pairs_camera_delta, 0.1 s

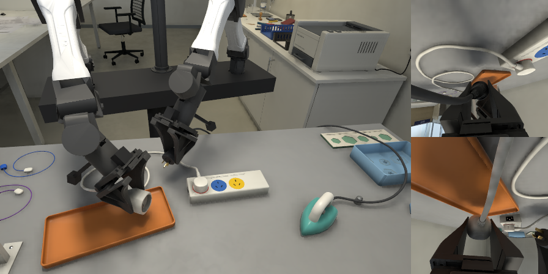R -159 145 568, 64 73 24, 33 -54 78, 45. L -87 55 679, -44 90 -4, 76 35 -55, 35. Camera 505, 4 -82 -57

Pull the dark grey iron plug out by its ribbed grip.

R: position x=+0 y=+0 z=+0 grip=-10 | L: position x=-3 y=+4 z=+3 rotation rx=+0.3 ry=+0.0 rz=-0.2 grip=-10
